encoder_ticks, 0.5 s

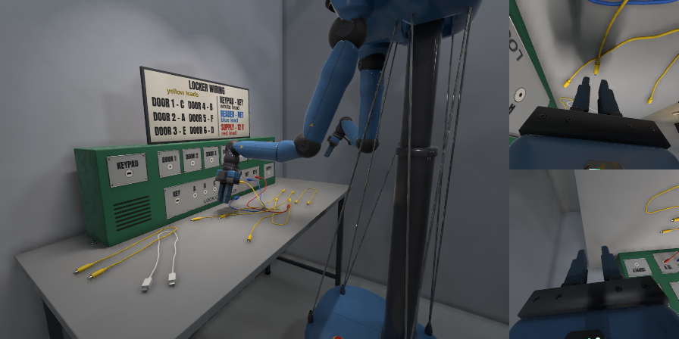R joints 56 -6 122 26 -102 -56, 352 -449 989, 46 7 -88, -15 99 0, 28. L joints 6 14 79 -22 -91 84, 516 349 874, -2 38 -93, -100 -2 1, 19. Torso joints 780. Base. Camera -133 1027 1157, 57 -80 -17, -81 -58 -2
2685,1981,3439,2339,885,1413,28,2120,2205,2950,1795,1009,3003,19,780,0,0,2048

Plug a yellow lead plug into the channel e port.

2685,1981,3439,2339,885,1413,28,2125,2205,2922,1784,1029,3036,19,780,0,0,2048
